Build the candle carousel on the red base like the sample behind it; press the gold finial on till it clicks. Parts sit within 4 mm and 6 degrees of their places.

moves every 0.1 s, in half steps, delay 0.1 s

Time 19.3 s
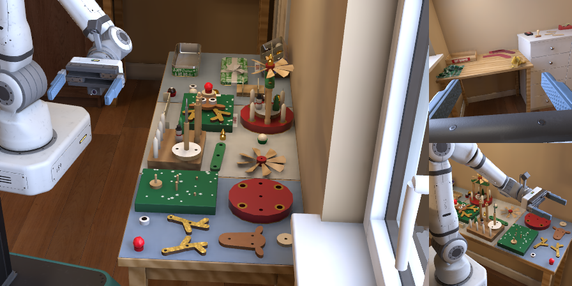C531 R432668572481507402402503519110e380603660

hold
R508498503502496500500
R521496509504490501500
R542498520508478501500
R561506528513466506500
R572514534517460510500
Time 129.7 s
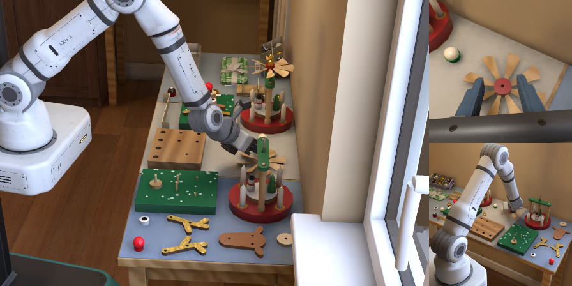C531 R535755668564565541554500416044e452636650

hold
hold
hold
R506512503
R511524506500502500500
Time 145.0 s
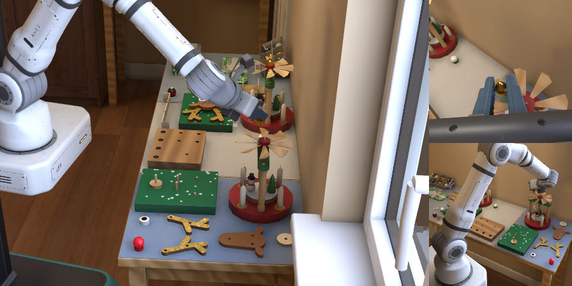C531 R531707628559564550564501423015e427620636

R510512469
R504512486498504500500
R501508494
R500502500
hold
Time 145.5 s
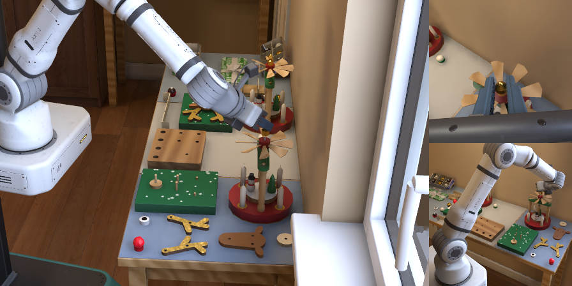C531 R533709620561564546560501420015e429622632

hold
R500502502
R498506502
R498510502
R498512502
R500512500
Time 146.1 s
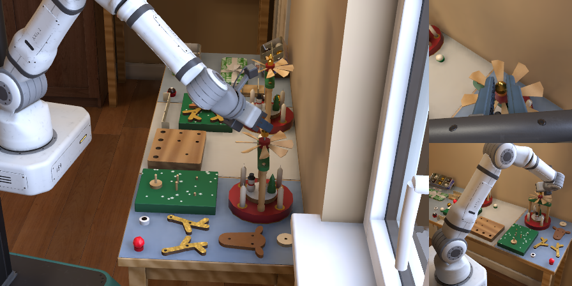C531 R533710620561564546560501420015e429622632

R500512500
R500510500
R498508500
hold
R500504500
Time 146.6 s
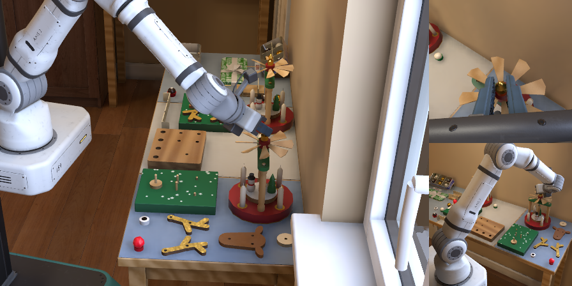C531 R533712620561564546560500420015e430623632

hold
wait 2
R500510500
R500514500
R500516500
R500518502
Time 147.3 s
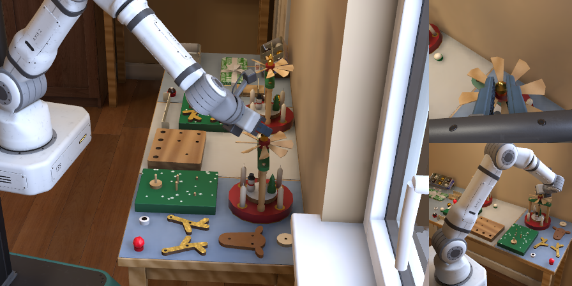C531 R533712620562563546560500420015e431623631

R500520502
hold
hold
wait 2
R502502500500500502500
R502502500499500504518
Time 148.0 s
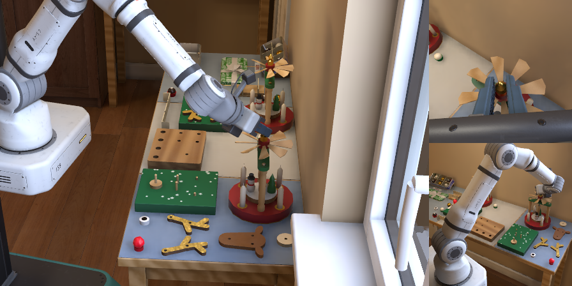C531 R533713620562563547560500420015e431623631

hold
hold
hold
hold
hold
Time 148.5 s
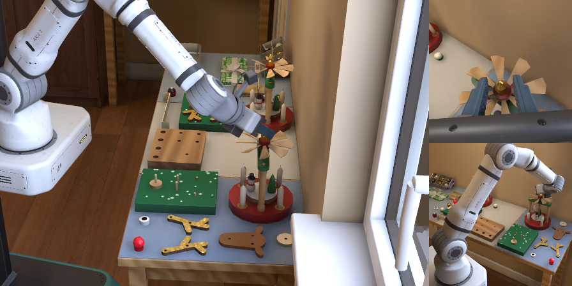C531 R533713620561564546560501420033e431623631

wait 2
R496486497
R489472492
R474456480500500498500
R458454468500500498540
R441462456503500496540
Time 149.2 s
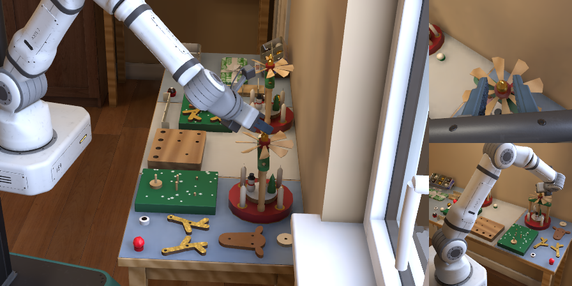C531 R530707618562564546560500420033e425620632

R432474448503500496540
R427484444503500496538
R427486444503500496500
R430488448503500494500
R439492455503500496500
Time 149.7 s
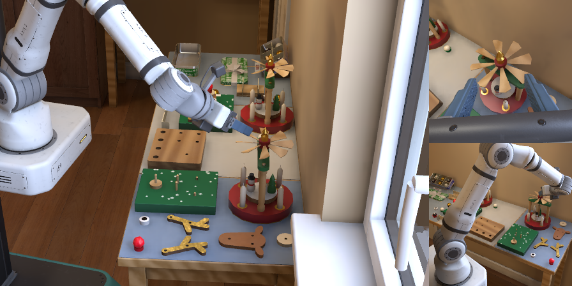C531 R513701605564560548560500420073e415616628

R456496466502500498500
R471496476
R482498487
R489498492
R496500497
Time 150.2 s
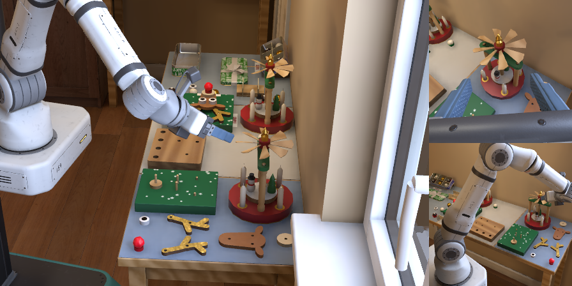C531 R504700598565559548560500420080e412615627

hold
hold
hold
hold
hold
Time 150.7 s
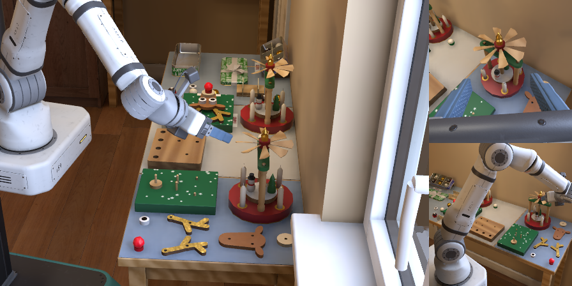C531 R503700598565559548560500420080e412615626

hold
hold
hold
hold
hold
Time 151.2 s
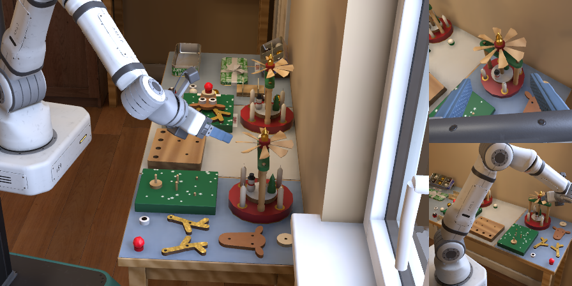C531 R503700598565559548560500420080e412615626

done
